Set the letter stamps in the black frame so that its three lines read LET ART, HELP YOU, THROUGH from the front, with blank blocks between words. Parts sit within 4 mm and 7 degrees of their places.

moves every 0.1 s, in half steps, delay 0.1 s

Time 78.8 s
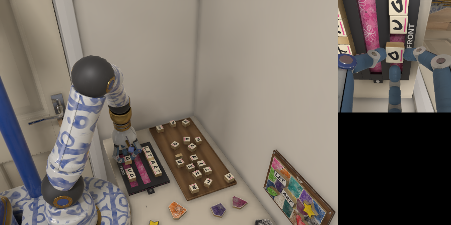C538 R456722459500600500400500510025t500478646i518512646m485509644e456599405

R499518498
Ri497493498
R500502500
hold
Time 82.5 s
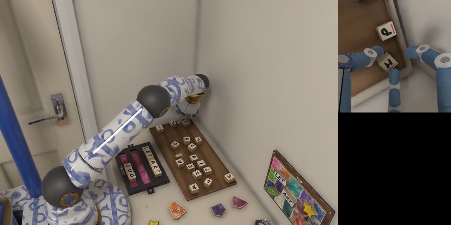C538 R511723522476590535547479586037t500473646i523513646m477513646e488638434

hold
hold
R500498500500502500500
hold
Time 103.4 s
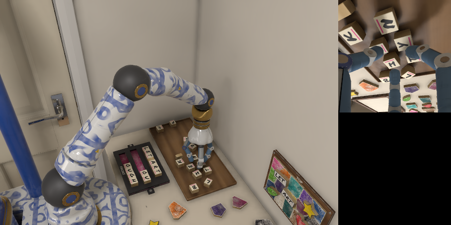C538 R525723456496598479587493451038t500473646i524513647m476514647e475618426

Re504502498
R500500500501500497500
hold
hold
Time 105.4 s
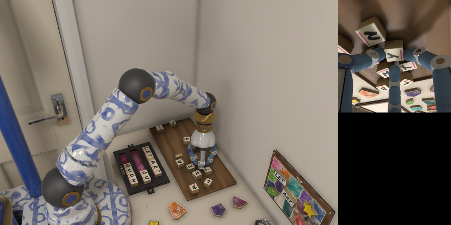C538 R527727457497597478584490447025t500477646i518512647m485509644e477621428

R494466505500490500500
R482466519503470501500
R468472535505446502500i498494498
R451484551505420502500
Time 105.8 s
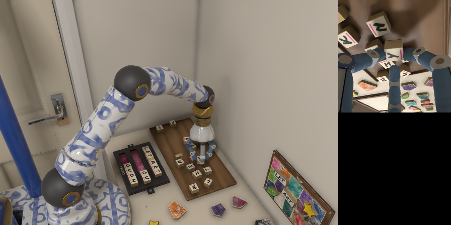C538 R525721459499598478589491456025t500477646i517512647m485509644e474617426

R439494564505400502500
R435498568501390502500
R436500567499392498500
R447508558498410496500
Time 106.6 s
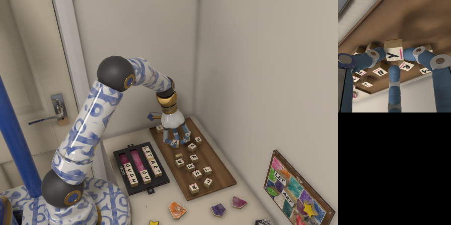C538 R505722481520598491572492569025t500477646i518512647m485509644e464612428

R499516498
R500510500
R500504500500500500500
hold
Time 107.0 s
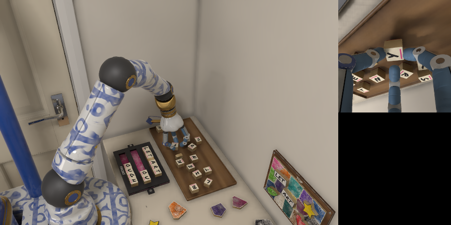C538 R505726481520598492570492571025t500477646i518512647m485509644e465613430

hold
hold
R500504500502502499500
R497508499502504499500
R497508499500504500500
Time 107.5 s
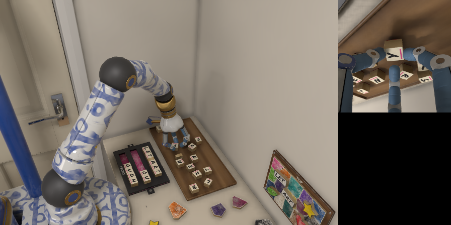C538 R504727481520598492571491570025t500477646i518512647m485509644e465613430

R500506500t500503499i498495498
Rt500501500i499498500
R500502500t500499500i501500500
Rt500499500i501501500m499501500
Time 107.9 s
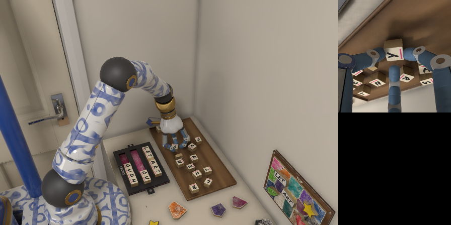C538 R504728481520598492571491570026t500477647i519512647m485509644e465614431

Rt500498500i502501500m498501500
Rt500498500i502501500m497502500
Rt500497500i503501500m496502501
Ri503502500m495503501
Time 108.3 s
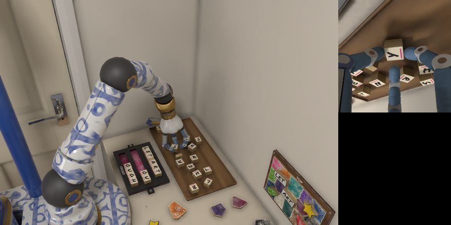C538 R504728481520598492571491570031t500474647i521513647m483510644e465614431

Ri503501500m495503502
Rm496502502
Rm497502501
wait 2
R500490500
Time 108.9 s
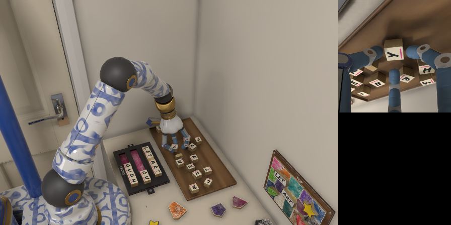C538 R504728481520598492571491570039t500472647i524514647m477513646e465614431

R500478500m499500500
R499470498501498502500
R501472497502496508500t500501500i498499499m500499500
R506488499505488520500i499499500m501500500e535504471
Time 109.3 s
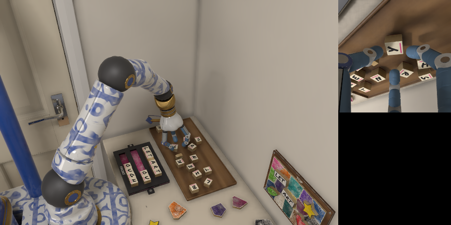C538 R504724481520598492571491570039t500472647i524514647m476514646e465612429

R509502500507478530500
R508510498508480527500
R504510500507488519500
R503506501503494512500
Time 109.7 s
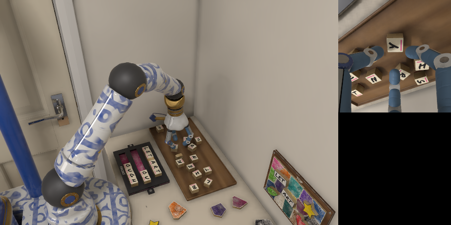C538 R505723481504600498563499578037t500473647i523513647m477514646e473614423

hold
R499500498
hold
hold
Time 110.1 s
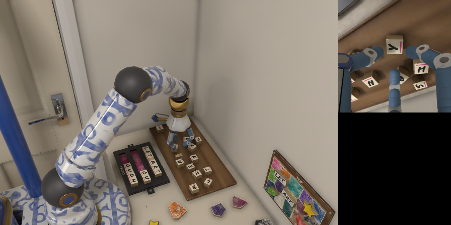C538 R505724482498600499561501580037t500473647i523513647m477514646e476616422

R498506501501502497500
R496512500
R496516500
R497518499t500503500i497498500m502499500
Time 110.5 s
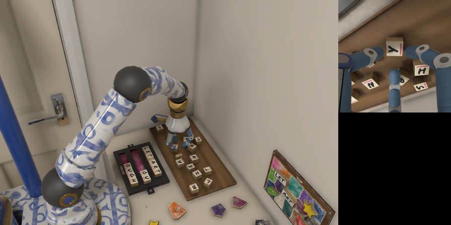C538 R505725482500600500561500579037t500473647i523513647m477514646e475616423

R500514500t500505500i495497500m504498500
R500508500t500505500
Rt500501500i499499499m501499500
Rt500503499i495497498m503498499
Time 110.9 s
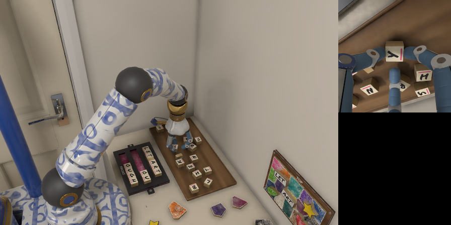C538 R504729482500600500561500579030t500477647i520512647m480512646e476617423

Rt500504498i494496497m504497498
Rt500505498m505497498
Ri495495498
hold
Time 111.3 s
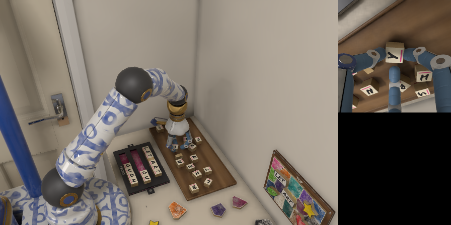C538 R504729482500600500561500579026t500478646i518512646m483510645e476617423

R500498500i496494498
R500490500
R500478500
R499466498500498500500
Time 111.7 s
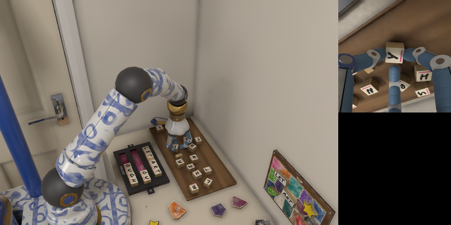C538 R504728482500600500561500579024t500478646i517512646m485509644e476617423

R494460496500492500500
R483462488500472500500
R471468476500446500500i497494498
R458480467498422501500
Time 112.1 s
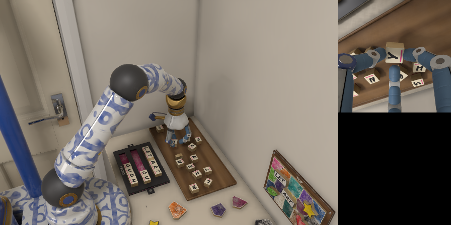C538 R503720481500600500553500585024t500478646i517512646m485509644e473612420

R446492461498404501500
R440498457498394501500
R439498455498390501500
R439500455498390501500e490482454
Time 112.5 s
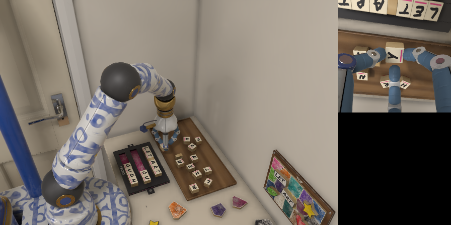C538 R492718472500600500489500599024t500478646i518511646m485509644e469607411

R439500455500390500500
R441500455501392502500
R442502456498394501500
R450508464498410501500
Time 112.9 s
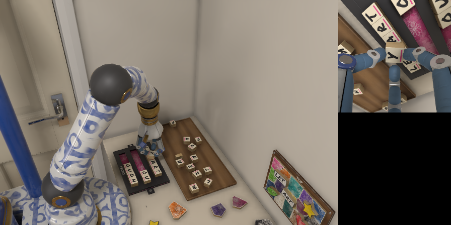C538 R479718462500600500420500559024t500478646i518511646m485509644e466602402

R461516472500428500500
R476524482501456502500
R489530492499478503500
R497526499
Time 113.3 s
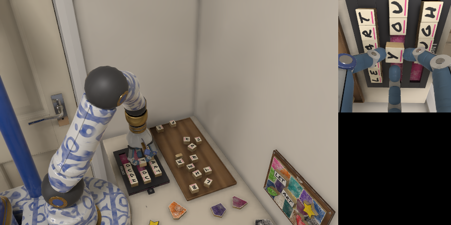C538 R470721456500600501400500510024t500478646i518511646m485509644e465602398

R499518498i498493498
R499508498
hold
hold
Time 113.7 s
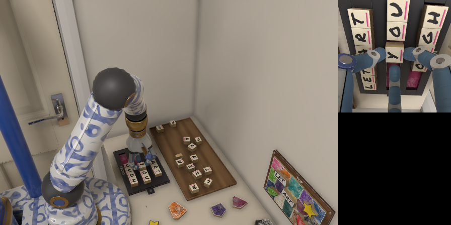C538 R470725456499600500400499506025t500478646i519511647m485509644e468604400

hold
R499502498499508498500
R501504497499514498500
R499508498i496495498
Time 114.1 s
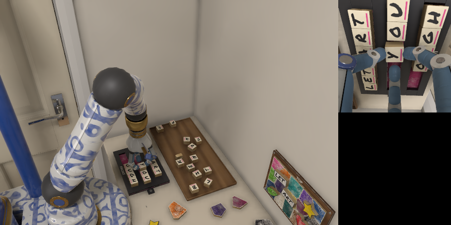C538 R470725455500600500400500509025t500478646i519510647m485509644e468603400

R499512498
R501512497
Rt500503499i497496498
R501504497t500501500i499499500
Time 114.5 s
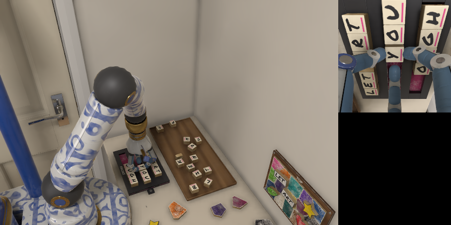C538 R470728455500600500401500513025t500478646i519511647m485509644e469604402

Rt500499500i501500500m499500500
Rt500499500i501500500m499501500
R502500499t500498500i502501500m498501500
Rt500498500m498501500
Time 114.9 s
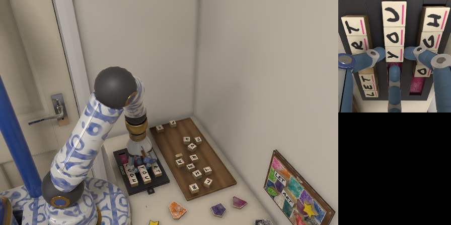C538 R470728455500600500401500513027t500477647i520511647m485509644e469604402

R500500500m498501500
Ri501501500m498501501
Rm497502501
R500494500
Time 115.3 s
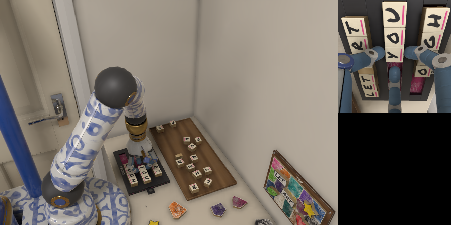C538 R470728455500600500401500513031t500475647i522512647m482510645e469604402

R500486500
R503478501
R511472504t500499500i501501500m497501501
R534474517m497502501
